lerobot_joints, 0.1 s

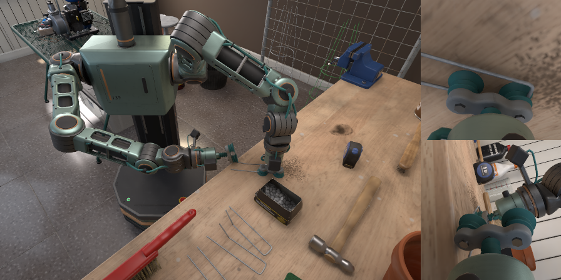R joints 84 -16 75 70 -18 -8 -1, 432 390 36, -7 100 6, -1 -6 100, 40. L joints 133 1 -59 103 -53 -26 -21, 481 496 -10, 17 -1 -99, 14 99 1, 40. Torso joints 504. Camera 977 326 614, -72 -2 -69, -2 100 0
{"right_j1.pos": 84.0, "right_j2.pos": -16.1, "right_j3.pos": 75.2, "right_j4.pos": 70.1, "right_j5.pos": -17.5, "right_j6.pos": -7.5, "right_j7.pos": -1.3, "right_grip.pos": 100, "left_j1.pos": 132.9, "left_j2.pos": 0.7, "left_j3.pos": -58.7, "left_j4.pos": 103.3, "left_j5.pos": -53.0, "left_j6.pos": -26.2, "left_j7.pos": -20.8, "left_grip.pos": 100, "t1.pos": 504.3}

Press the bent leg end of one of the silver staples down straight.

{"right_j1.pos": 81.1, "right_j2.pos": -17.0, "right_j3.pos": 74.4, "right_j4.pos": 67.3, "right_j5.pos": -18.7, "right_j6.pos": -9.3, "right_j7.pos": -2.0, "right_grip.pos": 100, "left_j1.pos": 131.1, "left_j2.pos": 1.3, "left_j3.pos": -57.6, "left_j4.pos": 103.5, "left_j5.pos": -52.5, "left_j6.pos": -24.3, "left_j7.pos": -21.1, "left_grip.pos": 100, "t1.pos": 501.5}
